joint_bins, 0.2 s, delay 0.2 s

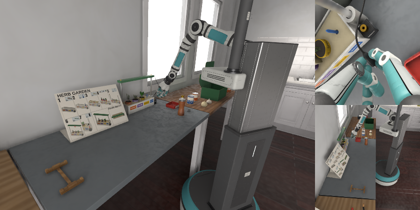R joints -25 61 94 -33 -8 -143, 658 298 119, 45 29 -85, -81 -28 -52, 33, tips 0 28 101, 14 -2 150, 14 19 147, -13 18 147, -10 -2 148. Torso joints 877. Base. Camera -679 843 547, 87 -35 -35, -36 -93 4

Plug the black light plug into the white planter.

130 129 129 127 119 124 52 128 128 128 128 128 128 128 128 128 128 128 128 128 128 128 128 128 128 128
